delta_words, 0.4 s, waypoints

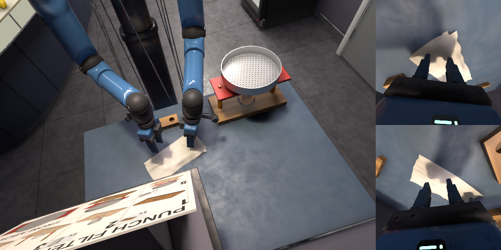R -234 803 415, 6 97 -22, 26 19 95, 40. L -99 849 452, -14 97 -20, -15 -22 -96, 40. Base. Camera 886, -11 84 53, 99 13 0

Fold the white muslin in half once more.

R right 33 up 16 away 18 tipaway 6 cw 32 tipright 9 L left 4 up 19 near 79 tipaway 9 cw 32 B500500500
